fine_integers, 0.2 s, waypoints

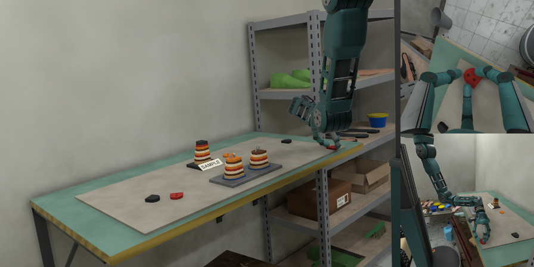R 374 -384 33, -5 -50 -87, 10 86 -50, 33, tips 0 -21 151, 23 13 153, -23 13 153. Base. Camera -428 905 409, 77 -61 -20, -64 -76 -11
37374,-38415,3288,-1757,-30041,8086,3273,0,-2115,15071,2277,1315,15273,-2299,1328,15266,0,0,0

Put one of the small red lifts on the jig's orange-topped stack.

37371,-38438,3112,-1753,-30034,8065,1641,0,-1857,15038,1292,781,14961,-1358,761,14955,-1,0,-6
